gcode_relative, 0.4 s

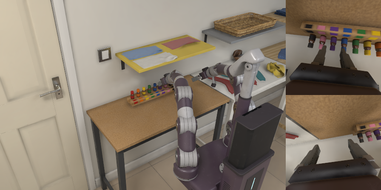R 549 -348 113, 77 0 -64, 0 100 1, 92. L 638 -96 107, 76 -13 -64, 17 98 0, 46. Base. Camera -606 872 1027, 71 -45 -54, -55 -84 -2

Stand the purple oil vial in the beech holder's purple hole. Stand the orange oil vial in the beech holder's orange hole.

T2 G91 G1 X-44.0 Y28.9 Z2.4 A-0.2 B-0.2 C2.7 S74.2
